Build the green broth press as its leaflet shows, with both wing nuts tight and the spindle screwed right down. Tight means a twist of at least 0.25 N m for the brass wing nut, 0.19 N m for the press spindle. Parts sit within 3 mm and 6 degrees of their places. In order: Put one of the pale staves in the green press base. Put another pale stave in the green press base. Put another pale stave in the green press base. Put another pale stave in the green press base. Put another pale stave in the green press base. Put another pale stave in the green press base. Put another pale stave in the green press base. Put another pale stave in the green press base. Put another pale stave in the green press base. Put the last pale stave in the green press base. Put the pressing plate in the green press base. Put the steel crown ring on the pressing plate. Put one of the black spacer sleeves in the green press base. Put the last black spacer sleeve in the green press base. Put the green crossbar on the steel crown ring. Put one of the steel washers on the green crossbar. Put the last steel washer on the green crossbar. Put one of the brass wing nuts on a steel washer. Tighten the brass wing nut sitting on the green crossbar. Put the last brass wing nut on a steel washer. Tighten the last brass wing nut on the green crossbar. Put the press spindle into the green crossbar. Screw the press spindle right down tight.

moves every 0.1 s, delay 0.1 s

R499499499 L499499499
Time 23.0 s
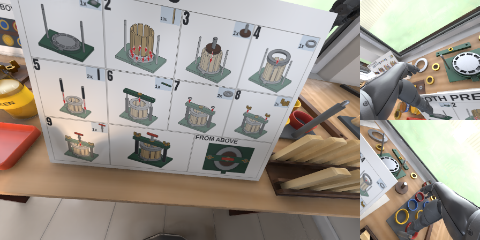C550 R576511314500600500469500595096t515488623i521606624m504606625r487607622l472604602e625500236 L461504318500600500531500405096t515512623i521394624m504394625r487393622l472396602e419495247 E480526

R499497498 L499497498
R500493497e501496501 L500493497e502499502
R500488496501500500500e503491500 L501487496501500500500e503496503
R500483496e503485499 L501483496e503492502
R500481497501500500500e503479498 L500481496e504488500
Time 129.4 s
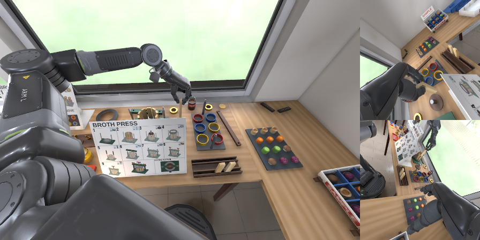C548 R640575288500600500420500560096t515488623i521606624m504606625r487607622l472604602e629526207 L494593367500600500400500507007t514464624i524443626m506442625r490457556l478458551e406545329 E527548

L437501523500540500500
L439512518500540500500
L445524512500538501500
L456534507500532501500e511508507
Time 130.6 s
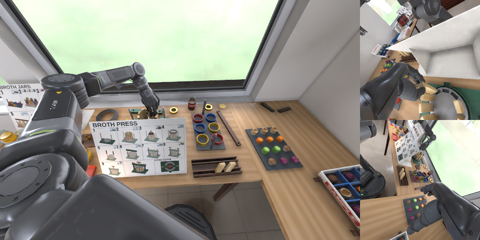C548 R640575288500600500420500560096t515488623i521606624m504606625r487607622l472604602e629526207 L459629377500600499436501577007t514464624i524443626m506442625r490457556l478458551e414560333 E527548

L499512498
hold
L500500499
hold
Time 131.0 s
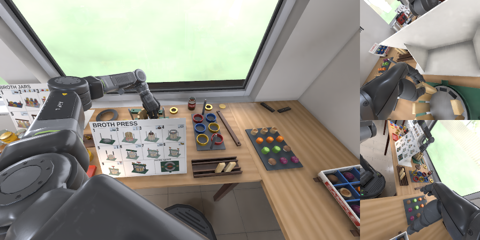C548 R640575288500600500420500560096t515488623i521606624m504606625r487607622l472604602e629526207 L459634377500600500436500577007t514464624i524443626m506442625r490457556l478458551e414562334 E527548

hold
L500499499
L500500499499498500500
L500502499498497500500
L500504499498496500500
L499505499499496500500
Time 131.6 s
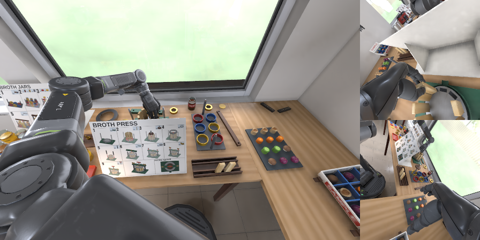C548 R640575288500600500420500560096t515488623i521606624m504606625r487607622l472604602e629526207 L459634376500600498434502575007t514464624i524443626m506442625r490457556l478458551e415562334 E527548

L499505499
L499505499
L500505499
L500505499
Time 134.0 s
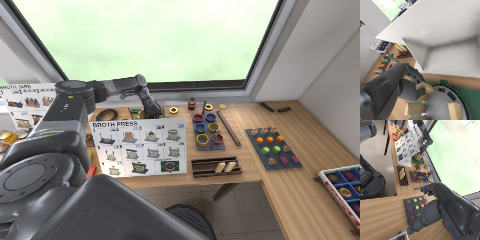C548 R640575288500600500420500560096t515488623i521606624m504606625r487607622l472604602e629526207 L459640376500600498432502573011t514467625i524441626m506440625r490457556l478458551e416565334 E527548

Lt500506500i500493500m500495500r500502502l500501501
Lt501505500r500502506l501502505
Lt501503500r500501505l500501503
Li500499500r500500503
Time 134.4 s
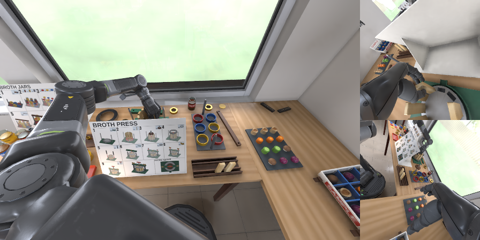C548 R640575288500600500420500560096t515488623i521606624m504606625r487607622l472604602e629526207 L459641376500600497432502573022t515472625i524435626m506435625r490460560l478460554e416565334 E527548

L500493499r500500502l501502503
L500481499l501502503
L507471498500501500500t500501500m501499500r500500502l501501503
L521466496500504500500r500500502
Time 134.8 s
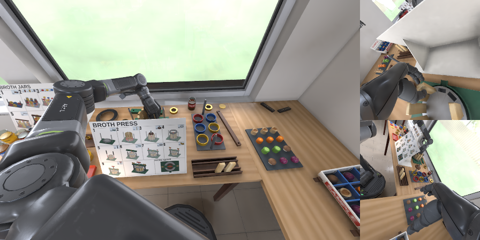C548 R640575288500600500420500560096t515488623i521606624m504606625r487607622l472604602e629526207 L460636376500600498432502573023t515472625i524434626m506434625r490460563l478462557e414563333 E527548

L540467493500506500500r500500502l501500501e515487510
L556472491499508500500r500500502l500500501e527489513
L564477490499509500500r500500502e537492516
L566480489500510500500l500499501e541494515
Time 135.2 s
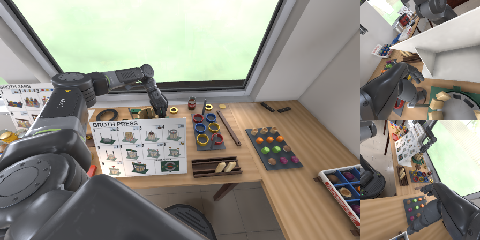C548 R640575288500600500420500560096t515488623i521606624m504606625r487607622l472604602e630526207 L477625374500600497439502579024t515473625i524434626m507434625r490460565l479462559e424559338 E527548

L565481488500510500500e546495514
L565482485500510500500e548495511
L562485481500510499500e548496509
L558491476500510499500e545498506
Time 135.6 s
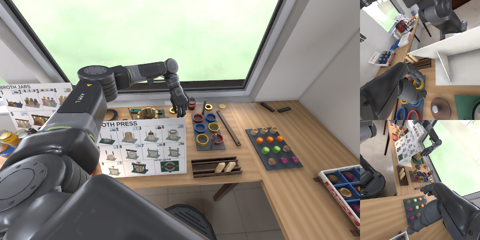C548 R640575288500600500420500560096t515488623i521606624m504606625r487607622l472604602e629527207 L502618369499600497450502587024t515473625i524434626m507434625r490460566l479461560e442557343 E527548

L555496469500510499500
L551501461500510500500
L549506455500510500500e534505498
L546511451501510499500e535505498
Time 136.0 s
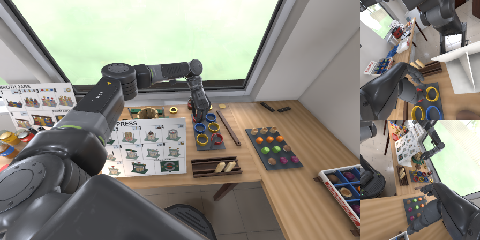C548 R640574288500600500420500560096t515488623i521606624m504606625r487607622l472604602e629526207 L524617356499600497463503593024t515473625i524434626m507434625r490460566l479461560e456557343 E527548

L544514450501510499500e534507495
L541518449501510499500e535511493
L540520449500510499500e540512491
L538525448501510499500e540515488
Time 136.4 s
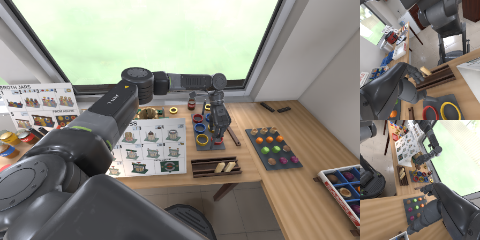C548 R640575288500600500420500560096t515488623i521606624m504606625r487607622l472604602e629527207 L542623337499600498476502597024t515473625i524434626m507434625r490460566l479461560e471561341 E527548

L535524450501509499500e538515486
L530522455501508499500e535513485
L523519464501507499500
L515512476501505499500
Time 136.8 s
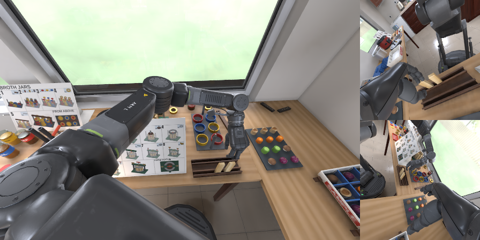C548 R640574288500600500420500560096t515488623i521606624m504606625r487607622l472604602e629526207 L556633318499600499488500599024t515473625i524434626m507434625r490460566l479461560e484566335 E527548

L507506487
L502502494500501499500
hold
hold
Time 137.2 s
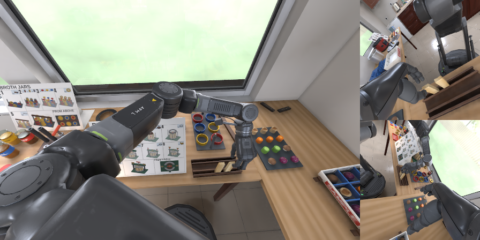C548 R640574288500600500420500560096t515488623i521606624m504606625r487607622l472604602e629526207 L559635313500600500492500600024t515473625i524434626m507434625r490460566l479461560e487567334 E527548

hold
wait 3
L498498501
hold
hold
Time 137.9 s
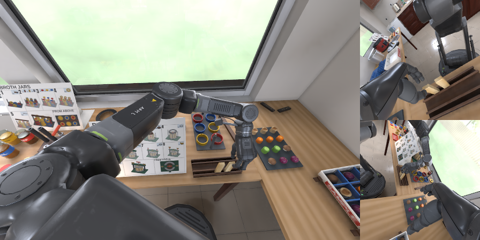C548 R640574288500600500420500560096t515488623i521606624m504606625r487607622l472604602e629526207 L559635313500600500492500600024t515473625i524434626m507434625r490460566l479461560e487567334 E527548

hold
L498504499
L498509499
L498514499
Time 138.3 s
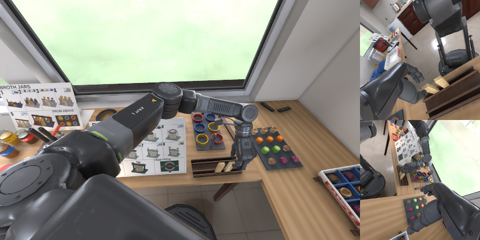C548 R640574288500600500420500560096t515488623i521606624m504606625r487607622l472604602e629526207 L559637313500600500492500600024t515473625i524434626m507434625r490460566l479461560e487568334 E527548

L499516499
L499514499
L499510499t500496500i500505500m500503500
L499505500t500494500i500507500m500505500
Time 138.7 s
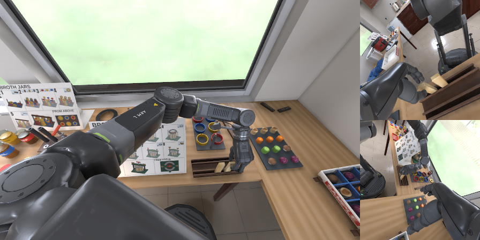C548 R640574288500600500420500560096t515488623i521606624m504606625r487607622l472604602e629526207 L559643313500600500492500600022t515472625i524435626m507434625r490460566l479461560e488572332 E527548

Li500507500m500505500
L498499500t500495500i500508499m500506500
Lt500495500i500507499m500506500
Lt500499500i500502500m500506500
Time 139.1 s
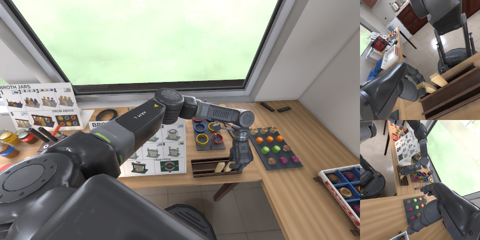C548 R640574288500600500420500560096t515488623i521606624m504606625r487607622l472604602e629526207 L559643313500600500492500600010t515467625i524443626m507441626r490460566l479461560e488572332 E527548

Lt500500499i499501499m500506499
Lt501492497i499505498m499502498r500500499
Lt501485496i499507498m499503498r500500497l500500498
Lt502481494i498508497m499504497l501500497
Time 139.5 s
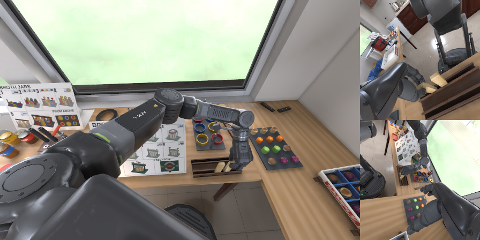C548 R640574288500600500420500560096t515488623i521606624m504606625r487607622l472604602e629526207 L559643313500600500492500600008t515467624i524444626m506443625r490460565l478461559e488572332 E527548

Lm500506497r500500497
L499494499t502484495i498509497m500507497r500500497l501499497
L499488499
L499478500r500500497l500500498e499485504
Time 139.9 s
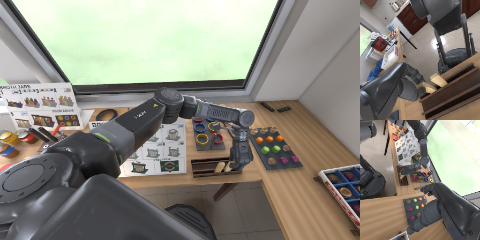C548 R640574288500600500420500560096t515488623i521606624m504606625r487607622l472604602e629526207 L559641313500600500492500600007t515466624i524444626m507443625r490460561l479460555e487571333 E527548

L497470503r500499497l500500498
L492460515
L484453528r500499497l500499498
L478449538e480472512
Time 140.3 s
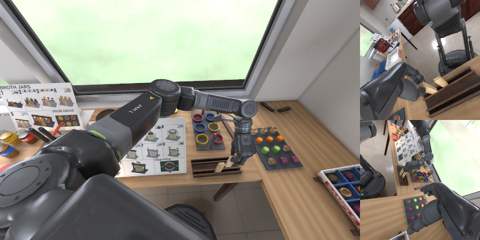C548 R640574288500600500420500560096t515488623i521606624m504606625r487607622l472604602e628526207 L556627319500600500492500600007t515466625i524444626m507443625r490459558l478460553e483563336 E527548

L472450541e479471512
L466454541r500499499l500499499e474474511
L459458540e467477510
L452461538e462479509
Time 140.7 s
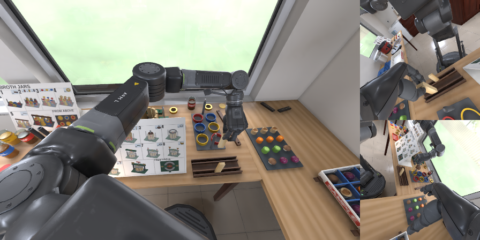C548 R640574288500600500420500560096t515488623i521606624m504606625r487607622l472604602e629526207 L544609335500600500492500600007t515466625i524444626m507443625r490458557l478458552e472553341 E527548

L447465538e461482508
L444467538500501501500e461485505
L444467537e465486503
L444467536e467485501
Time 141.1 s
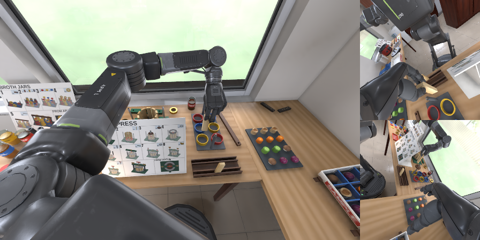C548 R640575288500600500420500560096t515488623i521606624m504606625r487607622l472604602e629526207 L523596350500600500492500600007t515466624i524444626m507443625r490458556l478458551e456546343 E527548

L443473534e467488499
L440481531e464492497
L438489526e463496496
L433499521e458501494
